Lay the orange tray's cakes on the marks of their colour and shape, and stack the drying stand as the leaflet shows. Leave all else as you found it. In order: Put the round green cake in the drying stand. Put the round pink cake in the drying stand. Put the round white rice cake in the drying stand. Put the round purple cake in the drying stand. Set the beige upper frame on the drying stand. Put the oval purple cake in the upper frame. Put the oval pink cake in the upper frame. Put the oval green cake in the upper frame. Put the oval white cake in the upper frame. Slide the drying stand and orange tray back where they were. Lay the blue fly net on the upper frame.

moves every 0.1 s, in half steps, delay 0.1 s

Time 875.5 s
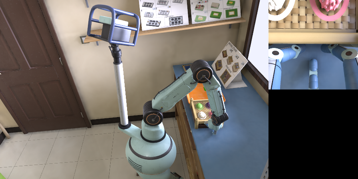C536 R601786507503588547584523451034t500474647i522513647m480512646e569649486

R502500519
R501500512
Rt500499500
Ri501499500
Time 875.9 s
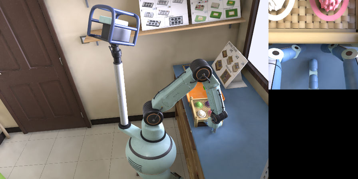C536 R601786511503588547584523451034t500474647i522513647m480512646e569649488

Rt500500501
R500500503t500501500
R500500513i500498500
R502500526
R503500538
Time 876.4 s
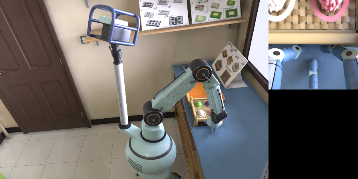C536 R601786512503588547584523451032t500476647i521513647m480512646e569649488

R504500545
R501500542
R501500532
R502500519t500497501
